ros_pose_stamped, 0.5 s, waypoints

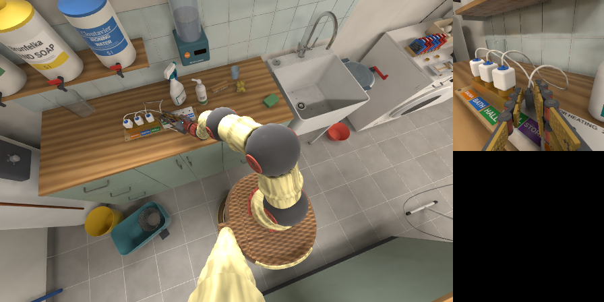R 664 431 80, 65 75 -15, 76 -65 1, 19. Camera 34 185 976, 35 -8 -93, -20 -98 0
pose: {position: {x: 0.6638, y: 0.4311, z: 0.0801}, orientation: {x: -0.689, y: -0.317, z: -0.593, w: 0.269}}
gripper: {position: 0.0195}

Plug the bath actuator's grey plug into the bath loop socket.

pose: {position: {x: 0.6556, y: 0.4209, z: 0.0851}, orientation: {x: -0.693, y: -0.322, z: -0.587, w: 0.267}}
gripper: {position: 0.0196}
